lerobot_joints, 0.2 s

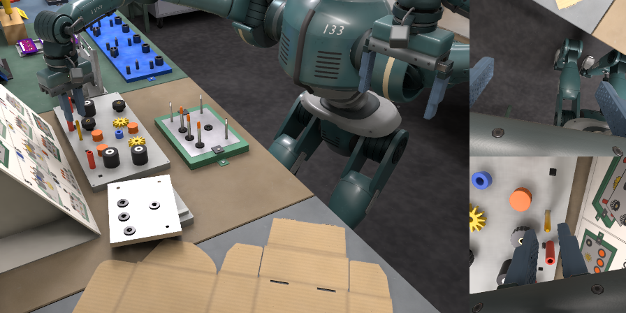R joints 112 36 -120 61 -67 86 -76, 584 -316 94, 0 0 -100, 100 9 0, 22. L joints 156 66 -115 111 -52 115 -133, 308 319 284, 0 0 -100, 0 -100 0, 110. Torso joints 253. Base. Camera 970 606 657, -57 -57 -60, -71 70 0
{"right_j1.pos": 112.2, "right_j2.pos": 35.9, "right_j3.pos": -119.6, "right_j4.pos": 60.7, "right_j5.pos": -66.7, "right_j6.pos": 85.7, "right_j7.pos": -75.7, "right_grip.pos": 20, "left_j1.pos": 155.9, "left_j2.pos": 66.1, "left_j3.pos": -114.7, "left_j4.pos": 110.7, "left_j5.pos": -52.4, "left_j6.pos": 114.8, "left_j7.pos": -132.6, "left_grip.pos": 100, "t1.pos": 253.3, "forward.pos": 0.0, "left.pos": 0.0, "turn_left.pos": 0.0}

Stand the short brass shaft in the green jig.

{"right_j1.pos": 110.2, "right_j2.pos": 36.3, "right_j3.pos": -119.7, "right_j4.pos": 61.8, "right_j5.pos": -67.6, "right_j6.pos": 83.3, "right_j7.pos": -75.6, "right_grip.pos": 20, "left_j1.pos": 155.9, "left_j2.pos": 66.1, "left_j3.pos": -114.7, "left_j4.pos": 110.7, "left_j5.pos": -52.4, "left_j6.pos": 114.8, "left_j7.pos": -132.6, "left_grip.pos": 100, "t1.pos": 253.3, "forward.pos": -0.1, "left.pos": 0.0, "turn_left.pos": 0.0}
